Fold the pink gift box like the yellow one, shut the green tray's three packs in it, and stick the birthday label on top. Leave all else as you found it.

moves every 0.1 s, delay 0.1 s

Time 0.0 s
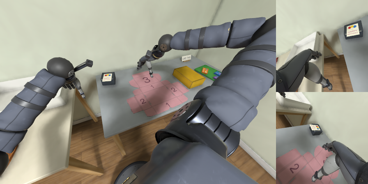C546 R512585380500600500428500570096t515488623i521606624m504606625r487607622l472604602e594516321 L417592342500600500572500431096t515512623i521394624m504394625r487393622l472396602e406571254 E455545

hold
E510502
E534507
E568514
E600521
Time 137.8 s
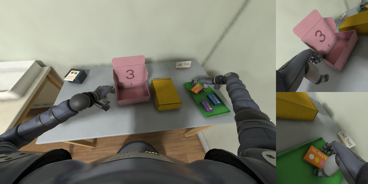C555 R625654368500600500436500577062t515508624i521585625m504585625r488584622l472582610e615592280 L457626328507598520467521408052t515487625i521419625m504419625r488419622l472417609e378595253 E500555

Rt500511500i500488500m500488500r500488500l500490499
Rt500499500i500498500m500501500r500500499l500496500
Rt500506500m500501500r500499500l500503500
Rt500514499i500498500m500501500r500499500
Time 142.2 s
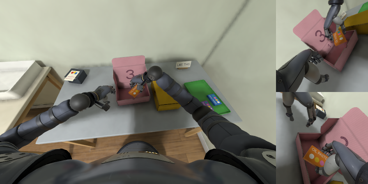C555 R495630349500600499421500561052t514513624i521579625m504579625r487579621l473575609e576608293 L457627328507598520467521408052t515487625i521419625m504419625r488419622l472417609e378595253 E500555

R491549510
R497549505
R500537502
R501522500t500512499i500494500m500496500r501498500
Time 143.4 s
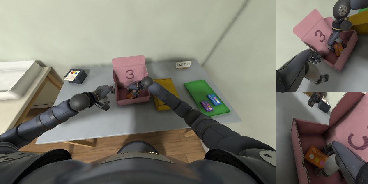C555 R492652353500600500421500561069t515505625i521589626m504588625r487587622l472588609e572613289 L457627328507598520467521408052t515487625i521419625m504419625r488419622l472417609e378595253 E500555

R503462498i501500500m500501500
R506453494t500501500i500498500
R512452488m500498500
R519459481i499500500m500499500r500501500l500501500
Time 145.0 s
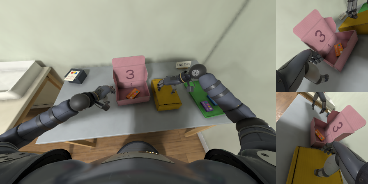C555 R554627341500600500404500530070t514505625i521589626m504589625r487589622l473591608e618595271 L457627328507598520467521408052t515487625i521419625m504419625r488419622l472417609e378595253 E500555

R552502494499488500500
R552502493499488499500
R552502492500488499500
R551503491500489500500
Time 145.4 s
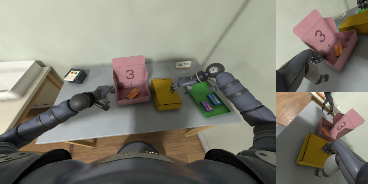C555 R576628338500600500401500512070t514505625i521589626m504589625r487589622l473591608e625589265 L457627328507598520467521408052t515487625i521419625m504419625r488419622l472417609e378595253 E500555

R551503490500489500500
R551503489500488499500
R551504489500488499500
R550505489499488500500
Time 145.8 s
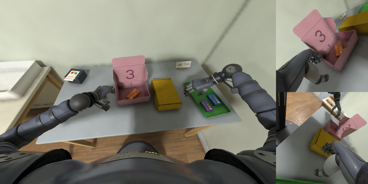C555 R595629334500600500400500498070t514505625i521589626m504589625r487589622l473591608e629585262 L457627328507598520467521408052t515487625i521419625m504419625r488419622l472417609e378595253 E500555

R550507489499488500500
R550509489500489499500
R548513490500492499500
R545518491500494499500
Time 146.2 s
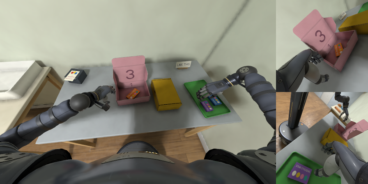C555 R620633329499600500402499480070t514505625i521589626m504589625r487589622l473591608e630582262 L457627328507598520467521408052t515487625i521419625m504419625r488419622l472417609e378595253 E500555

R532522493
R519522496
R508514498
hold
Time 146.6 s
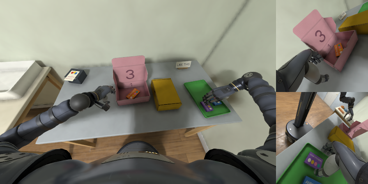C555 R629642327500600500402500478070t514505625i521589626m504589625r487589622l473591608e629583264 L457627328507598520467521408052t515487625i521419625m504419625r488419622l472417609e377595253 E500555

hold
hold
hold
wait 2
R499499499
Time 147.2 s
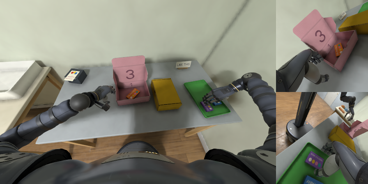C555 R629642327500600500403500478070t514505625i521589626m504589625r487589622l473591608e629583264 L457627328507598520467521408052t515487625i521419625m504419625r488419622l472417609e378595253 E500555

hold
hold
hold
R500507499
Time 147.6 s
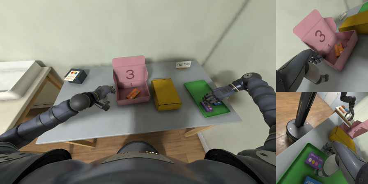C555 R629641327500600500403500478070t514505625i521589626m504589625r487589622l473591608e629583263 L457627328507598520467521408052t515487625i521419625m504419625r488419622l472417609e378595253 E500555

R499514499
R498518499
R498518499
R498520499
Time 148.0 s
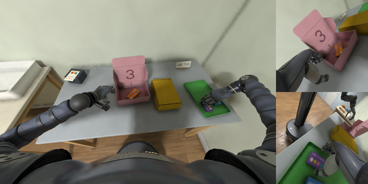C555 R629647327500600500403500478070t514505625i521589626m504589625r487589622l473591608e627586264 L457627328507598520467521408052t515487625i521419625m504419625r488419622l472417609e378595253 E500555

R499520499
R500513500
R500504500
hold
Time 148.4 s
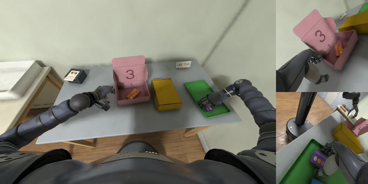C555 R628654326500600500403500478070t514505625i521589626m504588625r487589622l473591608e626588265 L457627328507598520467521408052t515487625i521419625m504419625r488419622l472417609e378595253 E500555

Rt501503500i500496500m500496500r500496500l500496501
Rt501511500i500489500m500488500r500488500l500488501
Ri500489500r500488500l500488500
Rt500511500i500488500m500488500r500488500l500490500
Rt500510500i500488500m500488500r500488500l500490500
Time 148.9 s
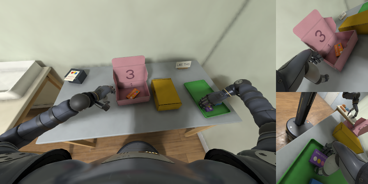C555 R628654326500600500403500478051t515513625i521580626m504578625r487578622l473579609e626588265 L457627328507598520467521408052t515487625i521419625m504419625r488419622l472417609e378595253 E500555

Rt499497500i500488500m500501500r500495500l500488500
Rt500504499i500499499m500500499r500499500l500498500
Rt500512498i500499499m500501499r500499499
Rt501520497i500499499m500497499
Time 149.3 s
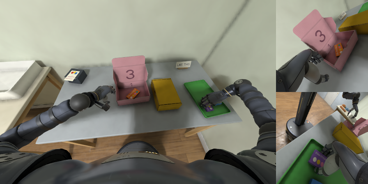C555 R628654326500600500403500478050t515511625i521575626m504576625r487574622l473571610e626588265 L457627328507598520467521408052t515487625i521419625m504419625r488419622l472417609e378595253 E500555

R500501500t500517498i500496499r501499499
R500499500t500517498i500492499m500494499l500498500
R500487500t499516498
R500474500t499515498
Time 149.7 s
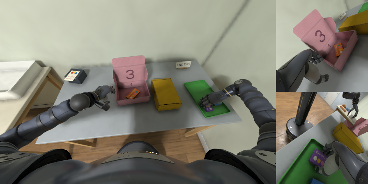C555 R628653326500600500403500478047t516515624i521577625m504576625r488576621l473573610e627587264 L457627328507598520467521408052t515487625i521419625m504419625r488419622l472417609e378595253 E500555

R500468500
R500470500
R500480500
hold
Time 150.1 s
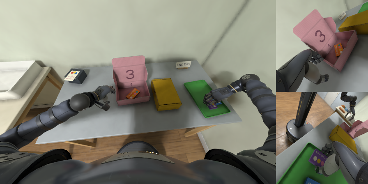C555 R629641326500600500403501478047t516514624i521576625m504576625r488576621l473572610e629583262 L457627328507598520467521408052t515487625i521419625m504419625r488419622l472417609e378595253 E500555

hold
hold
R493490502
R484480504
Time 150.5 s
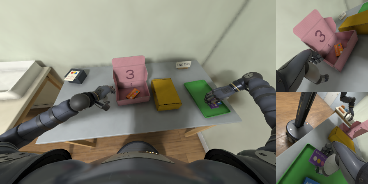C555 R628640326500600500402500478047t516514624i521576625m504576625r488576621l473572610e630583262 L457627328507598520467521408052t515487625i521419625m504419625r488419622l472417609e377595253 E500555

R469477507500502500500e504494496
R456481509500504501500e502498497
R448486511500507501500e499503499
R446491512500509500500
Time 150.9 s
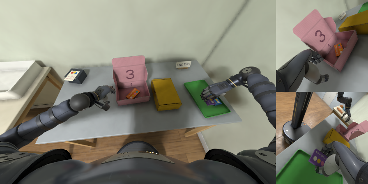C555 R614631330500600500402500482047t516514624i521576625m504576625r488575621l473572610e630582261 L457626328507598520467521408052t515487625i521419625m504419625r488419622l472417609e378595253 E500555

R446494512500510500500
R446495512500510501500
R446496512500511501500
R445497512500511501500
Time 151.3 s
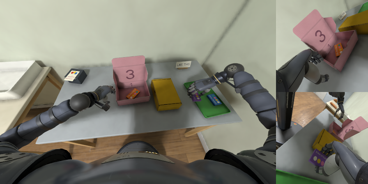C555 R590629335500600499400500496047t516514624i521576625m504576625r488576621l473572610e627587264 L457627328507598520467521408052t515487625i521419625m504419625r488419622l472417609e378595253 E500555

R445497511501510500500
R445497510501510500500
R445498508500510501500
R446498507500510501500
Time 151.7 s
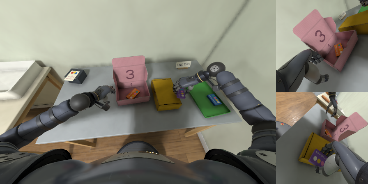C555 R567628339500600500401500512047t516514624i521576625m504576625r488576621l473572610e620593270 L457627328507598520467521408052t515487625i521419625m504419625r488419622l472417609e378595253 E500555

R445498505500510500500
R445498503500510500500
R445499500501510500500
R445499497501510500500
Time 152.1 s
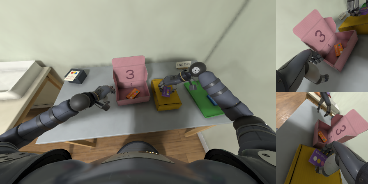C555 R543627341500600499403501526047t516514624i521576625m504576625r488575621l473572610e611599278 L457627328507598520467521408052t515487625i521419625m504419625r488419622l472417609e378595253 E500555

R445499494500510501500
R445499493500510501500
R445500498500507500500
R446500505500504500500
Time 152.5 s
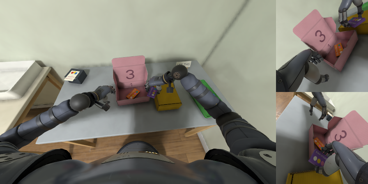C555 R522627339500600500408500538047t516514624i521576625m504576625r488575621l473572610e601604283 L457627328507598520467521408052t515487625i521419625m504419625r488419622l472417609e378595253 E500555

R449500516
R454503526m501494499r500499500
R463516529
R473532526
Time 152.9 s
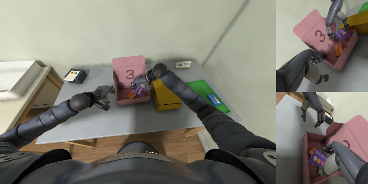C555 R498628347500600499409501541047t516514624i521576625m504576625r488576622l473572610e579605295 L457627328507598520467521408052t515487625i521419625m504419625r488419622l472417609e378595253 E500555

R484545517
R493549509
R498539503
R501522501t499511499i500494499m500495499
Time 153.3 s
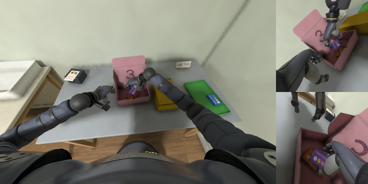C555 R491644353500600499409501541047t516514624i521576625m505576625r488576622l473572610e573608294 L457627328507598520467521408052t515487625i521419625m504419625r488419622l472417609e378595253 E500555

R501510500501500500500t500504500i500498500m500498500r500499500
R501505500t500499500i500501500m500501500r500501500l500501500
Rt500498500i500503500m500502500r500503500l500503500
Rt500497500i500504500m500504500r500504500l500504500
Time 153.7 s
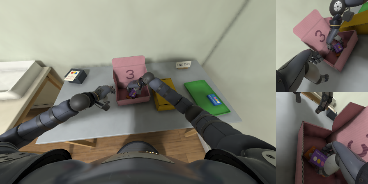C555 R491650353500600500409500541050t516512624i521577625m505577625r488576622l473572610e572610292 L457627328507598520467521408052t515487625i521419625m504419625r488419622l472417609e378595253 E500555

Rt500496500i500504500m500505500r500505500l500505500
R500498500t500494500i500507500m500508500r500509500l500512500
R500488499t500496500r500507500l500511500
R501475499t500498500
